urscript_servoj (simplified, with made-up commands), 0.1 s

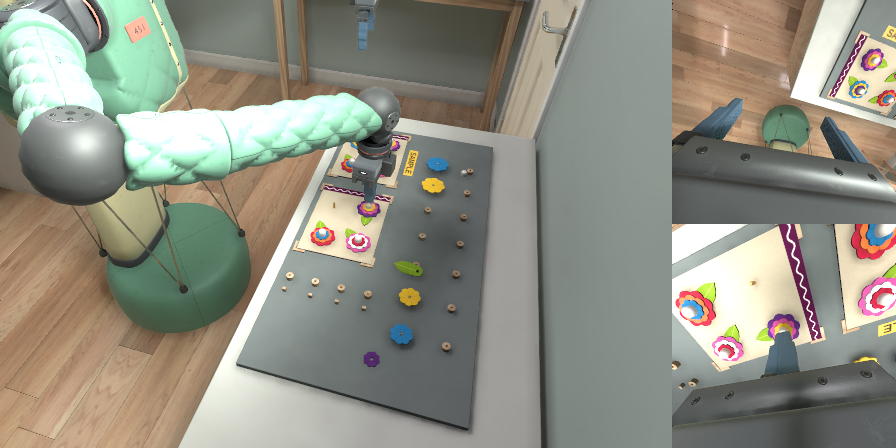R joints 103 51 -113 107 -86 75 -115, 758 -269 60, 0 0 -100, 19 98 0, 0. L joints 94 49 -84 118 -84 96 -110, 668 177 209, 0 0 -100, 0 -100 0, 110. Torso joints 582. Camera 838 -1006 739, -14 68 -72, 98 21 0
right: servoj([1.7930, 0.8833, -1.9693, 1.8630, -1.5057, 1.3081, -2.0032])
right: rq_move(255)
left: servoj([1.6396, 0.8616, -1.4664, 2.0672, -1.4650, 1.6831, -1.9272])
left: rq_move(0)
set_torso([0.582])

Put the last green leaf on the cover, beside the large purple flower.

right: servoj([1.7905, 0.8913, -1.9660, 1.8398, -1.5006, 1.3132, -2.0386])
right: rq_move(190)
